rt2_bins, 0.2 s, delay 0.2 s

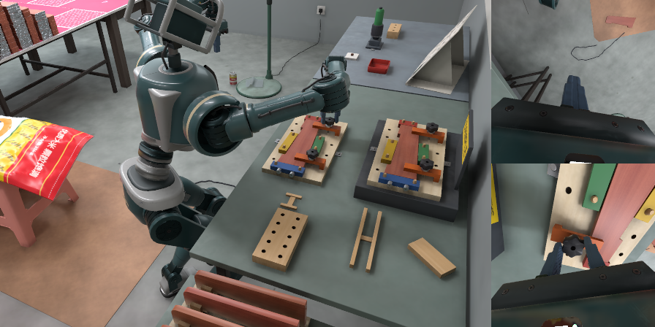R 528 -144 853, 0 0 -100, -91 41 0, 38. L 350 379 992, 0 0 -100, -17 99 0, 0. Base. Camera -348 -1082 1605, 39 70 -60, 86 -51 -3

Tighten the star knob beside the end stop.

0 128 128 128 128 128 164 133 128 128 128 128 128 128 254 128 128 128
